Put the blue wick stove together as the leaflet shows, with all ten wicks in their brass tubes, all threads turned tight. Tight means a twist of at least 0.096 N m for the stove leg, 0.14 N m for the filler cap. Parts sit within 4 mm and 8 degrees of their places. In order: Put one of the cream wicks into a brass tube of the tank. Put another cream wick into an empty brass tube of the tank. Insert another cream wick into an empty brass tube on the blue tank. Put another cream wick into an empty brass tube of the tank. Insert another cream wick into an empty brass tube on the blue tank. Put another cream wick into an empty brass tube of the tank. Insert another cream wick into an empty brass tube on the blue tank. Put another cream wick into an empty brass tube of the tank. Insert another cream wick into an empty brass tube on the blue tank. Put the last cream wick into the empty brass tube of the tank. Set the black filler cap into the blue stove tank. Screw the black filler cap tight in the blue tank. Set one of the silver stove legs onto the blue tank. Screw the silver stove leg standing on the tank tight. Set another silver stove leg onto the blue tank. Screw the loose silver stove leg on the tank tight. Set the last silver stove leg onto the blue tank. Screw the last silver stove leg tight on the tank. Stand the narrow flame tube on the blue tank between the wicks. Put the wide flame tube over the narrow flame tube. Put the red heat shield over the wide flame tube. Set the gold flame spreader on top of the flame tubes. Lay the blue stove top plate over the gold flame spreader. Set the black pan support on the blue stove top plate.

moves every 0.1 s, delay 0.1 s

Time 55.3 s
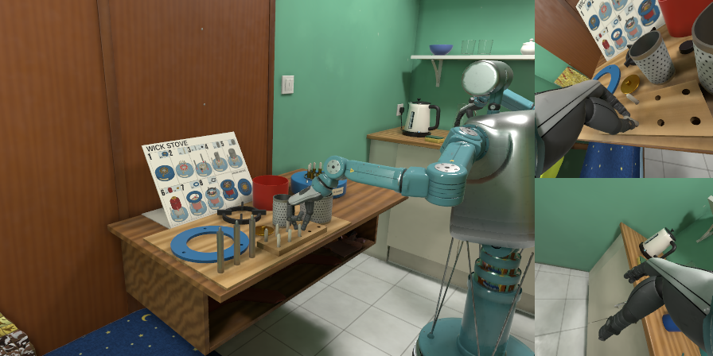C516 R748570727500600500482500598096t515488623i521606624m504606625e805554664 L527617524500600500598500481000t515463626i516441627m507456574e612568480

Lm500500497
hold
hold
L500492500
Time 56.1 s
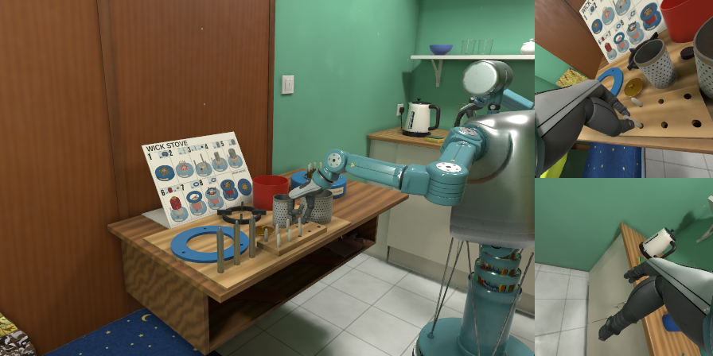C516 R748570727500600500482500598096t515488623i521606624m504606625e805554664 L527610524500600500598500479000t515463624i516441625m507456571e612568480

L508464529500515500500
L511469539500515500500
L513474544500513500500
L514478547500512500500t501497499m500500499
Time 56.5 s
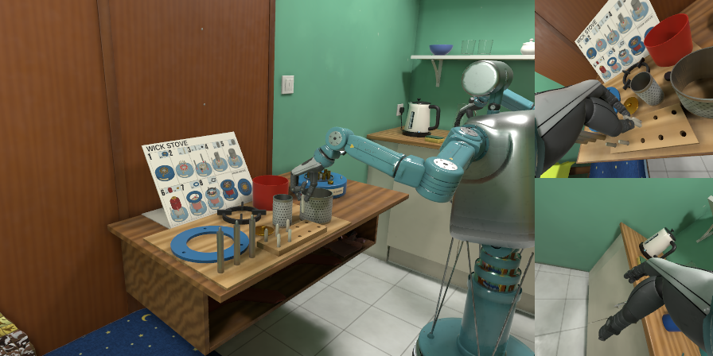C516 R748570727500600500482500598096t515488623i521606624m504606625e805554664 L530595535500600500592500461000t515463624i516441625m507456571e608565482

L514481549500511500500e481492515
L514484550500510500500e480493517
L514486550501510500500
L515488550501510500500
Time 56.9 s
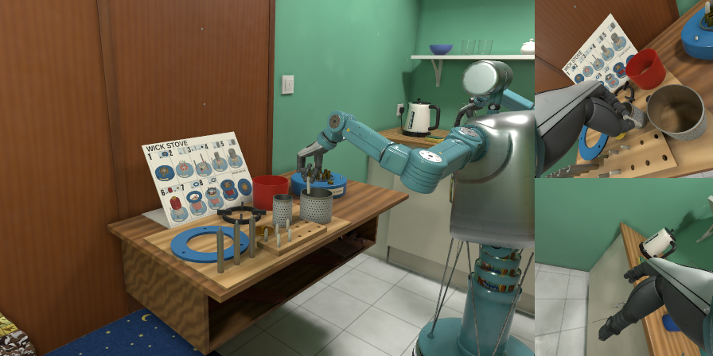C516 R748570727500600500482500598096t515488623i521606624m504606625e805554664 L536587556500600500584500446000t515463624i516441625m507456571e599561488

L515489551500509500500
L515491552500509500500
L515492551501509500500
L515493551501509500500
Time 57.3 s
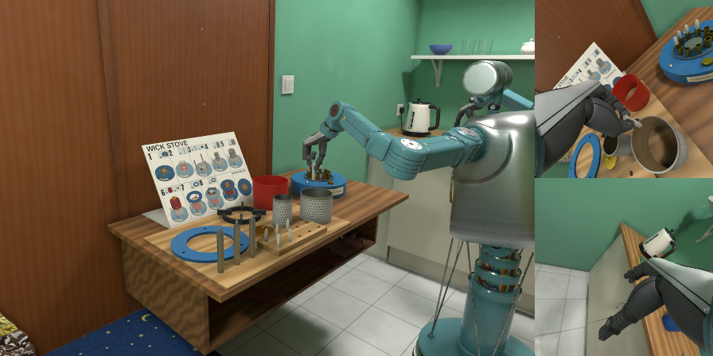C516 R748570727500600500482500598096t515488623i521606624m504606625e805554664 L543582578500600500576500435000t515463624i516441625m507456571e590555499

L515493551500509500500
L515494552500509500500
L514496552501508500500e485485536
Re500502501 L515497551501509501500e488483537
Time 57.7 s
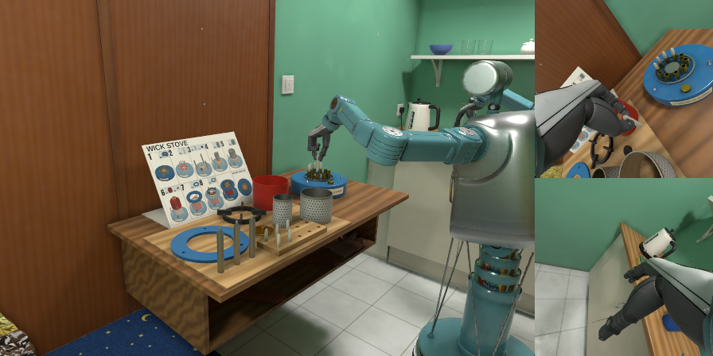C516 R748570727500600500482500598096t515488623i521606624m504606625e805554664 L549579600500600500567500425000t515463624i516441625m507456571e582550513

L515497551501509501500e491485539
L515499552501509500500e492491543
L515501552500510500500e494492542
L515502551501511500500
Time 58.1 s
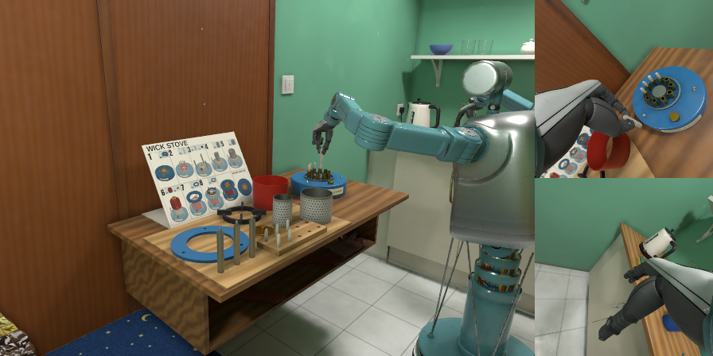C516 R748570727500600500482500598096t515488623i521606624m504606625e805555665 L556578622499600501556501417000t515463624i516441625m507456571e578544530

L515503551501511500500
L515506551501512500500
L514510550501513501500
L513514544501514501500
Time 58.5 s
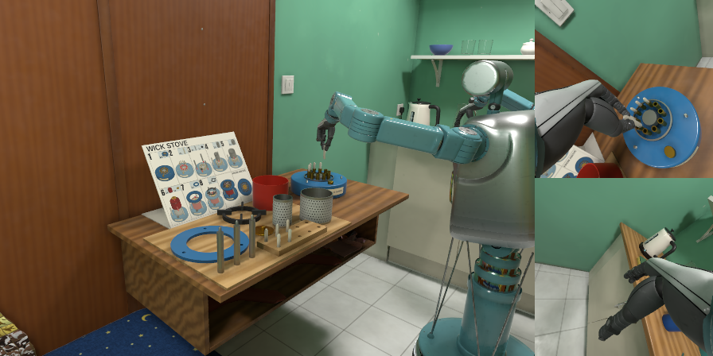C516 R748570727500600500482500598096t515488623i521606624m504606625e805555664 L562580644500600501542501409000t515463624i516441625m507456571e577542549

L511517536501515500500
L506519523501513500500
L502519511501510500500
L501516503
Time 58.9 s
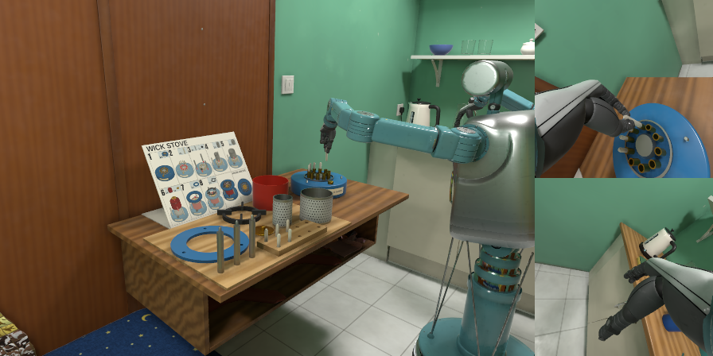C516 R748570727500600500482500598096t515488623i521606624m504606625e805555664 L567587659500600502522502403000t515463624i516441625m507456571e579546563

L500512500e499503500
L500507499e499500499
Le500498498
hold
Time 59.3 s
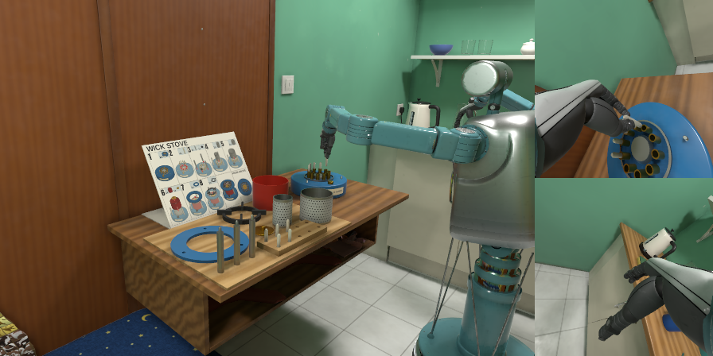C516 R748570727500600500482500598096t515488623i521606624m504606625e805555665 L567592660500600502518502402000t515463624i516441625m507456571e578548564

hold
hold
hold
hold
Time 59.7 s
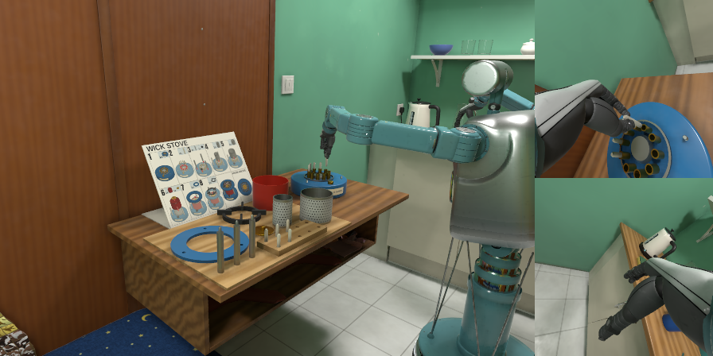C516 R748570727500600500482500598096t515488623i521606624m504606625e805555664 L567592660500600502518502402000t515463624i516441625m507456571e578548564

hold
L499503500
L499507500
L499511500
L500512500
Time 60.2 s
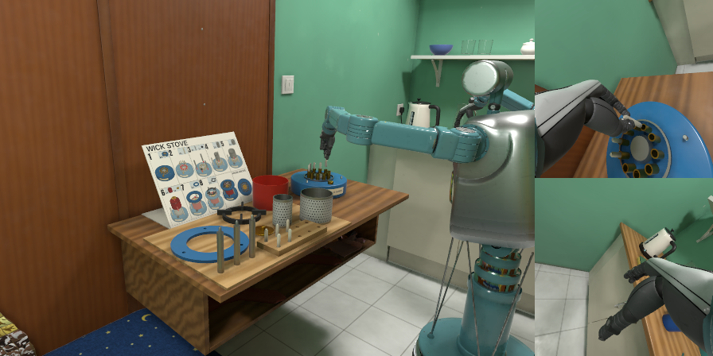C516 R748570727500600500482500598096t515488623i521606624m504606625e805555664 L567593660500600502518502402000t515463624i516441625m507456571e578548564

L500515499
L500517499t500498500
L501516499t500499500i500501500
L501512499t500501500i500499500
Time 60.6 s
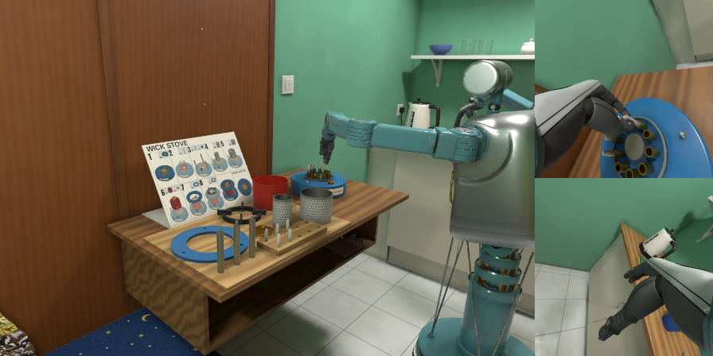C516 R748570727500600500482500598096t515488623i521606624m504606625e805555664 L567600660500600502518502402000t515463624i516441625m507456571e578551563

L500507499i500498500
L500503500t500502500i500498500
Lt500503500i499497500
Lt500503500
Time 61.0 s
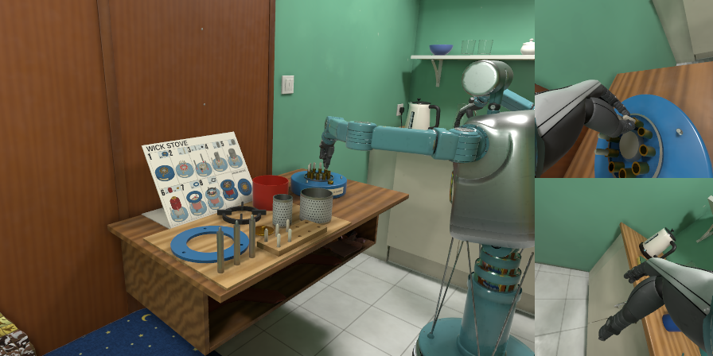C516 R748570727500600500482500598096t515488623i521606624m504606625e805555664 L567603660500600502518502402002t515465624i516440625m507456571e578553563

Lt500503500m500500502
hold
L500498500m500500502
L500491500m499500502
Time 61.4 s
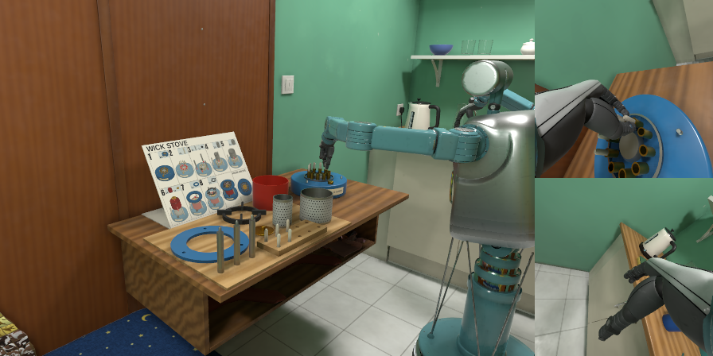C516 R748570727500600500482500598096t515488623i521606624m504606625e805555664 L567603660500600502518502402006t515468624i515438626m507456572e578553563

L500483500t500503500i500498500
L499478499500497500500i500497500
L498477495499493500500t500503500m500500501
L494479483499488500500
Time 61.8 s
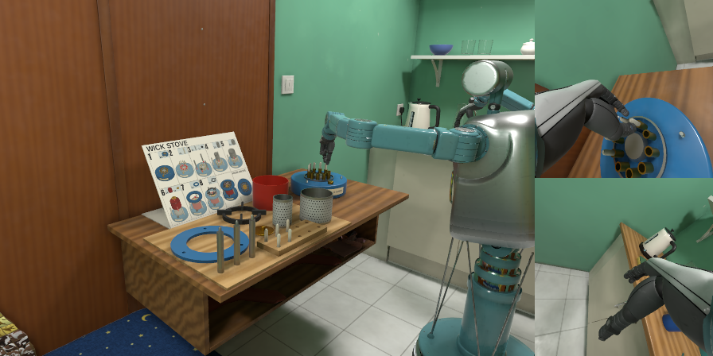C516 R748570727500600500482500598096t515488623i521606624m504606625e805555664 L567597660500600502520502402009t515470624i515436626m506456574e578550563

L489484470500483500500e496485471
L484489458500482500500e495490462
L481492452500484500500e496496457
L480496449499486500500
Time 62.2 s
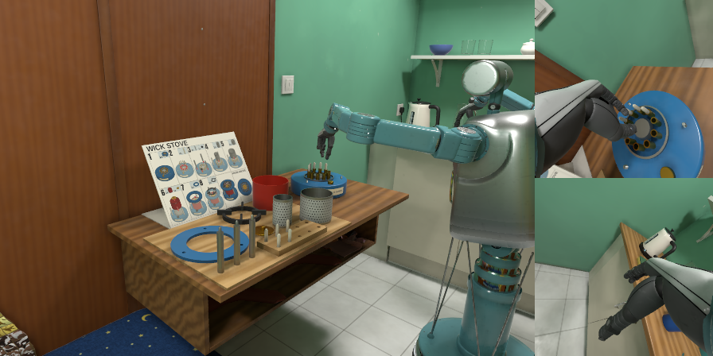C516 R748570727500600500482500598096t515488623i521606624m504606625e805555664 L562590648499600502540502409011t515472624i515435626m506456575e577545552

L480497448499487500500
L481498448499488500500
L481499448500489499500
L480501449500489499500
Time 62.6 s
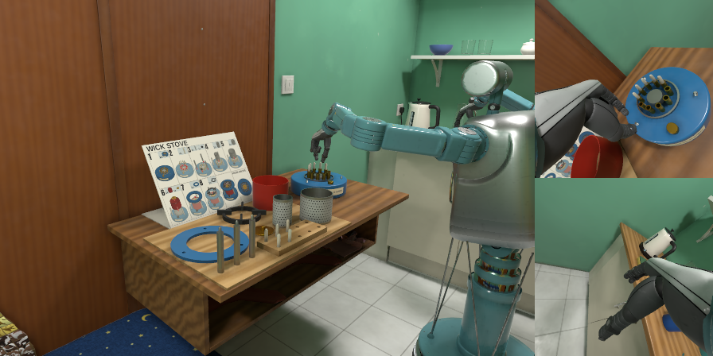C516 R748570727500600500482500598096t515488623i521606624m504606625e805555664 L554588626499600501558502418011t515472624i515435626m506456575e577547533

L480501449499489500500
L480501449499490500500
L480502449499490500500
L480504448499490500500
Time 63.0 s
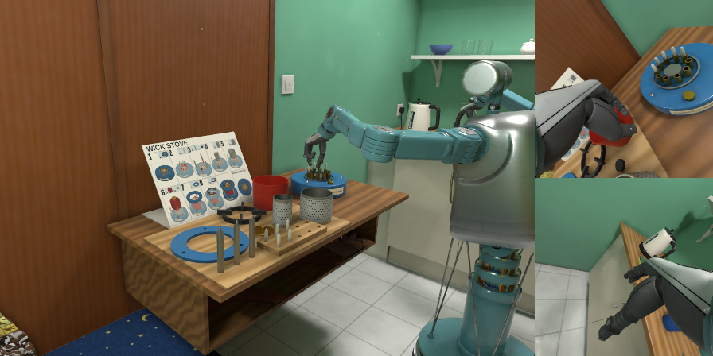C516 R748570727500600500482500598096t515488623i521606624m504606625e805555664 L545588604499600501570502428011t515472624i515435626m506456575e581551516

L480505448500490500500
L480505449500490500500
L480506449499489500500
L481507449499489499500
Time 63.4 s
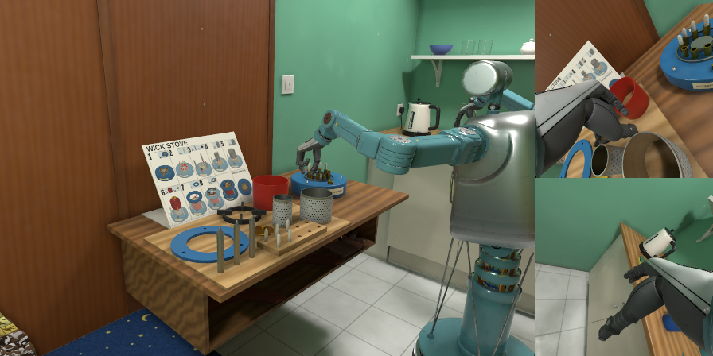C516 R748570727500600500482500598096t515488623i521606624m504606625e805555664 L537590582499600501580502440011t515472624i515435626m506456575e588555502

Re501500500 L481507449500489499500e517510479
L480509449500489500500e517510482
L480511450500488500500e516508484
L481513450499487500500e515506486
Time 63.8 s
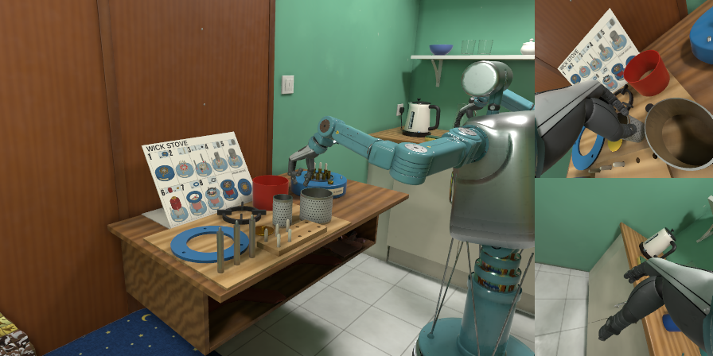C516 R748570727500600500482500598096t515488623i521606624m504606625e805555664 L529594560500600501588501453011t515472624i515435626m506456575e595559492

L482515452499485500500e513505489
L483518457499484500500e509504492
L486521464500484500500e507503493
L490520476500486500500e504502496
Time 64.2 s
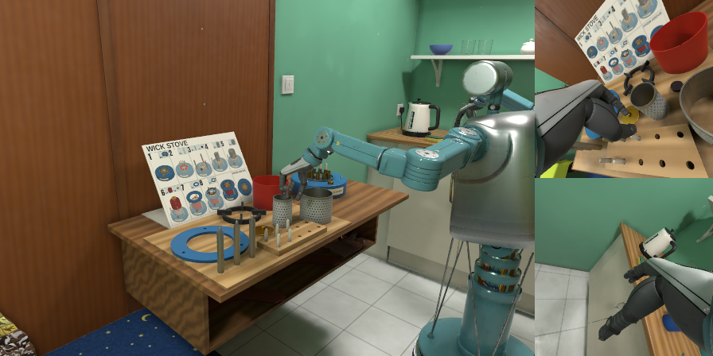C516 R748570727500600500482500598096t515488623i521606624m504606625e805555664 L521600540500600500596500473011t515472624i515435626m506456575e600561487

L495517487500488500500e501501498
L498514495499493500500e500500499
L499511499499497500500e500500499
L500506500e500500499
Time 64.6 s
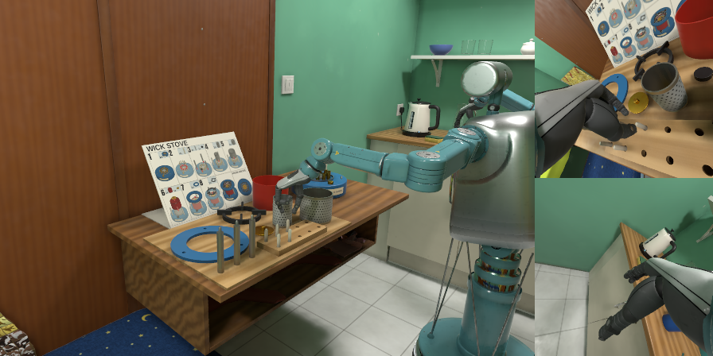C516 R748570727500600500482500598096t515488623i521606624m504606625e805555664 L518608533500600500599500490011t515472624i515435626m506456575e601561487

L500502500e501500500
Le501500499
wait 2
L500505500
L500511500501500501500
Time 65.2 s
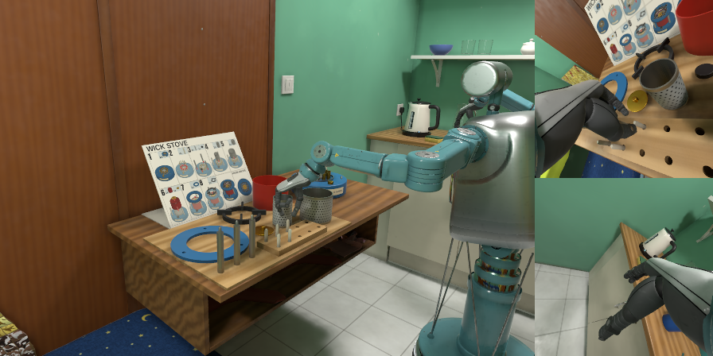C516 R748570727500600500482500598096t515488623i521606624m504606625e805555664 L518609532500600500600500490011t515472624i515435626m506456575e601561487

L500515500
L500515500t500496500i500503500
L500512500t500494500i500505500
L500508500i500506500
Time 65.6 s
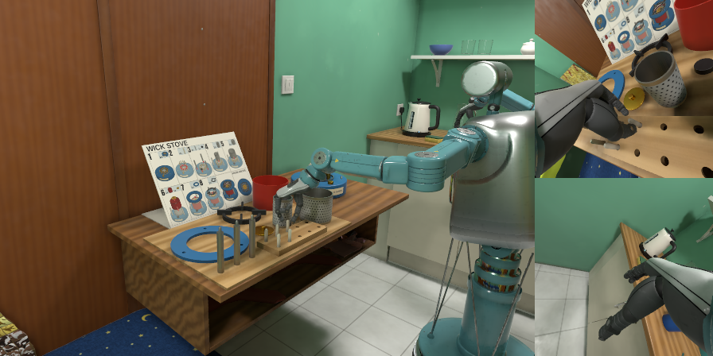C516 R748570727500600500482500598096t515488623i521606624m504606625e805555664 L518615533499600501600501490011t515471624i515435626m506456575e601561487

L500504500t500495500i500506500
Lt500495500i500506500
Lt500495500i501506500
Lt500499499i500503499
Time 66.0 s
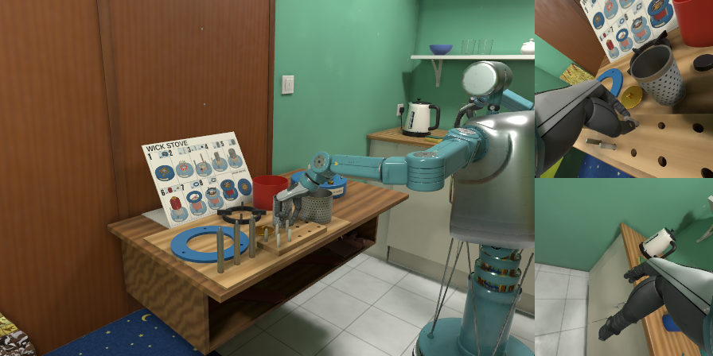C516 R748570727500600500482500598096t515488623i521606624m504606625e805555664 L518617533499600501600501490001t515465625i516442626m506456575e601561487

Lt501498498i501504498m500500498
L500501500t501497499m500500497
Li500502499m500500497
Lm500500498
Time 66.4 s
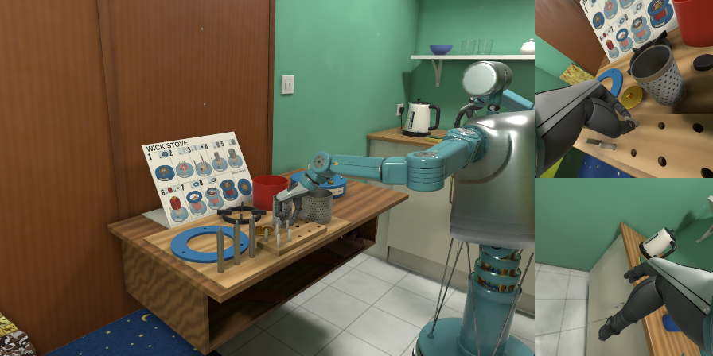C516 R748570727500600500482500598096t515488623i521606624m504606625e805555664 L518617533499600501600501490000t515465624i516444625m506456573e601561487

hold
hold
L500492500
L500482500
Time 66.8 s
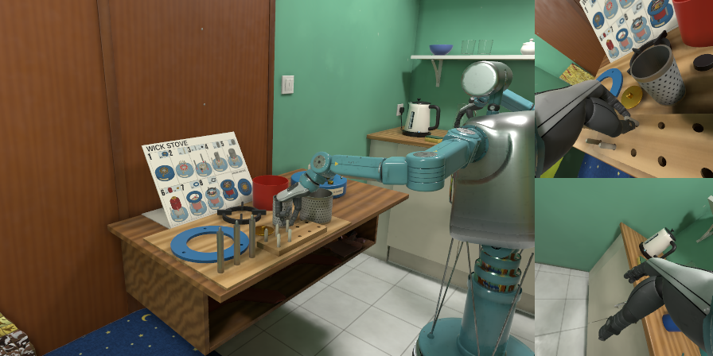C516 R748570727500600500482500598096t515488623i521606624m504606625e805555664 L518617533499600501600501490000t515465625i516443625m506456571e601561487

L501470501500499500500
L501461504e498500501
L503456513500498500500e493498506
L506456523500497500500e488496511
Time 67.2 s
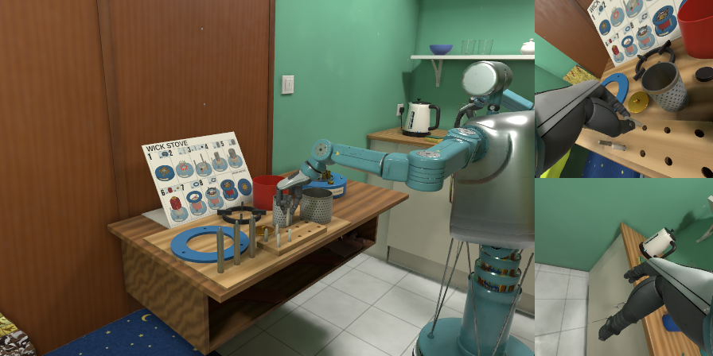C516 R748570727500600500482500598096t515488623i521606624m504606625e805555664 L518605533499600501600501491000t515465625i516443625m506456571e601561487

L509460532500496500500
L511466539499496500500
L513472545499497500500
L514477547500497500500
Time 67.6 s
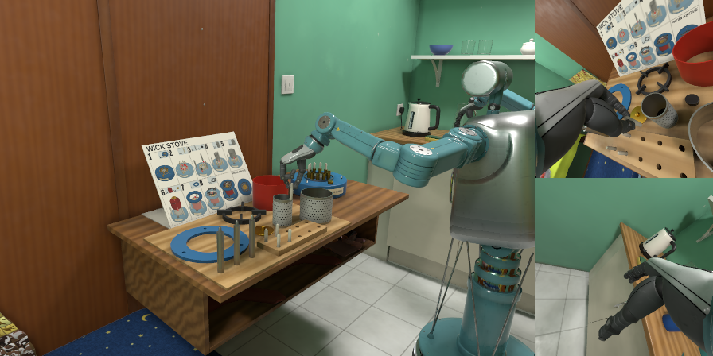C516 R748570727500600500482500598096t515488623i521606624m504606625e805555664 L522588546499600500600501497000t515465625i516443625m506456571e595558492

L514482549
L513484550500498500500
L514487551500497500500
L514489551e481485536
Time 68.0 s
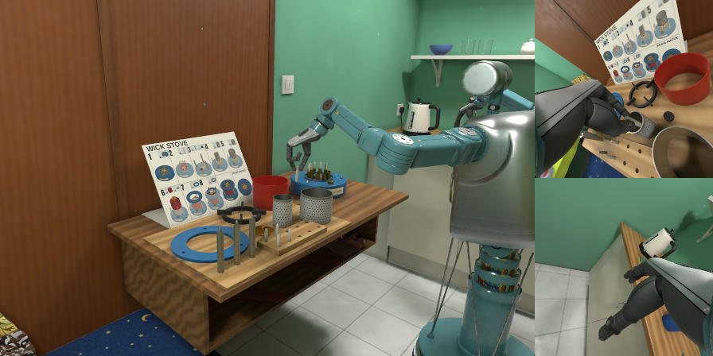C516 R748570727500600500482500598096t515488623i521606624m504606625e805555664 L528580566499600500600501500000t515465625i516443625m506456571e586553504

L515492551500498500500e483483538
L515493551500498500500e486484541
L515496552500497500500e488485545
L514498552
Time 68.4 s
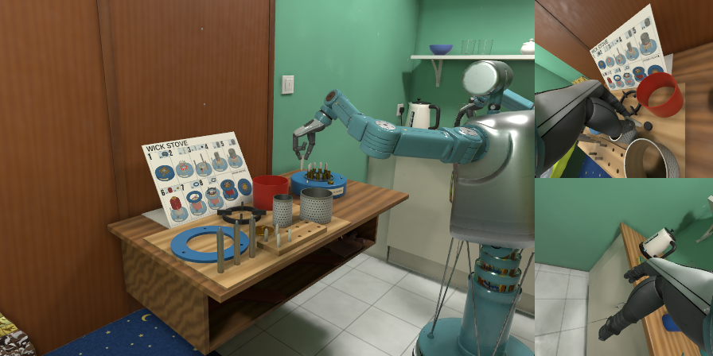C516 R748570727500600500482500598096t515488623i521606624m504606625e805554664 L534576588499600500600501504000t515465625i516443625m506456571e579547521

L514499552500498500500
L515501552501498500500
L515503552501497500500
L515505551500497500500
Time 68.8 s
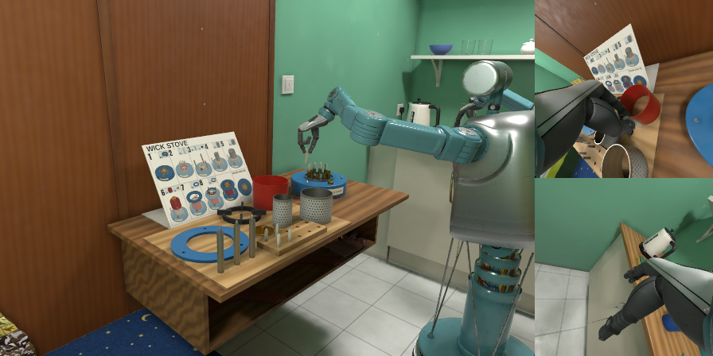C516 R748570727500600500482500598096t515488623i521606624m504606625e805554664 L540575611499600500600501507000t515465625i516443625m506456571e577542541

L515507552500497501500
L514511551500497501500e511497552
L513516547500497500500
L512520541501497500500
